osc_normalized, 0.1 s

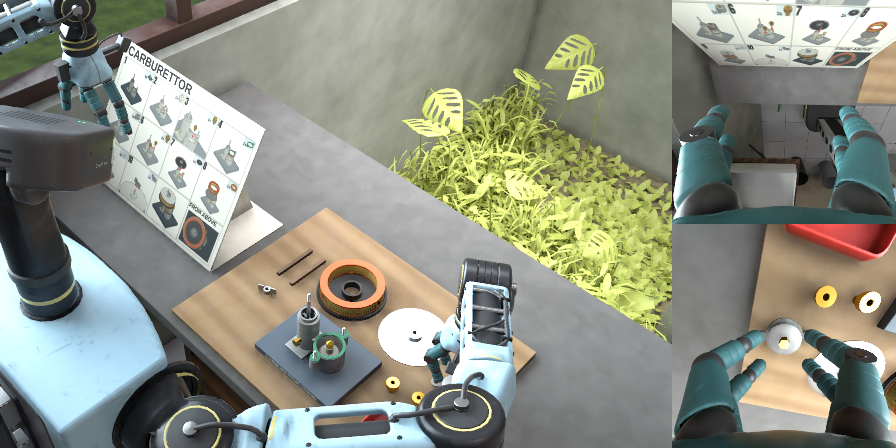R 530 -292 62, 0 0 -100, -28 96 0, 42, tips 19 -29 130, 19 29 131, -19 29 131, -19 -29 131. L 371 432 275, 0 0 -100, 0 -100 0, 112, tips 19 66 131, 19 -66 131, -19 -66 131, -19 66 131. Base. Camera -143 -593 1054, 55 48 -69, 69 -73 4

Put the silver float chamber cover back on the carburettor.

[0.001, -0.002, -0.030, 0.000, 0.000, 0.000, 0.25, 0.000, 0.000, 0.000, 0.000, 0.000, 0.000, 0.000, 0.000, 0.000, 0.000, 0.000, 0.000, 0.000, 0.000, 0.000, 0.000, 0.000, 0.000, -1.00, 0.000, 0.000, 0.000, 0.000, 0.000, 0.000, 0.000, 0.000, 0.000, 0.000, 0.000, 0.000, 0.000, 0.000, 0.000]
